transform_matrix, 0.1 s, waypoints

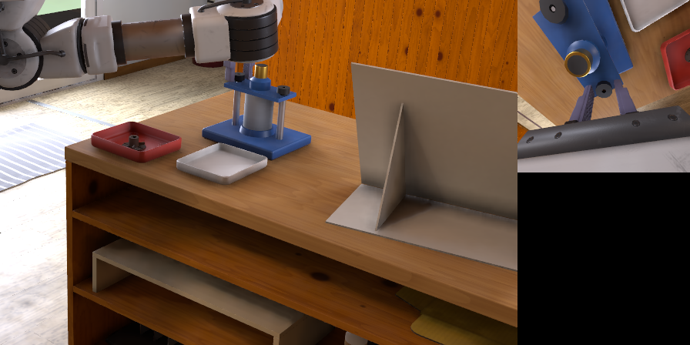R 726 194 131, -1 0 -100, -98 -20 0, 35. Base. Camera -37 -1320 608, 44 81 -38, 89 -45 7
matrix: 0.197 -0.980 -0.006 0.726 -0.980 -0.197 0.004 0.194 -0.005 0.005 -1.000 0.131; gripper: 0.035
base: 0.000 0.000 0.000

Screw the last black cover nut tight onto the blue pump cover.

matrix: 0.470 -0.882 -0.006 0.725 -0.882 -0.470 0.006 0.194 -0.008 0.002 -1.000 0.130
